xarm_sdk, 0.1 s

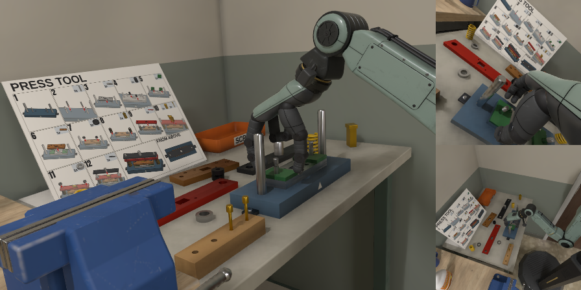R 369 269 72, 0 -1 -100, 67 75 -1, 66, tips 19 13 148, 31 99 150, 8 99 150, -13 49 78. Base. Camera -389 382 306, 97 0 -24, -2 -100 -8
arm.set_servo_cartesian([368.8, 269.3, 72.4, -179.7, 0.5, 138.2])
arm.set_gripper_position(490)
arm.move_thumb(18.9, 13.2, 148.5)
arm.move_index(30.6, 98.7, 150.1)
arm.move_middle(8.2, 98.8, 150.0)
arm.move_ring(-13.4, 48.7, 77.8)
base.move(0.0, 0.0, 0.0)

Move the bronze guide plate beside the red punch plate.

arm.set_servo_cartesian([375.4, 279.1, 105.3, -179.7, 0.5, 137.9])
arm.set_gripper_position(451)
arm.move_thumb(19.9, 16.0, 148.5)
arm.move_index(30.6, 96.6, 150.1)
arm.move_middle(8.2, 96.8, 150.0)
arm.move_ring(-13.4, 48.6, 79.1)
base.move(-0.1, 0.0, 0.0)
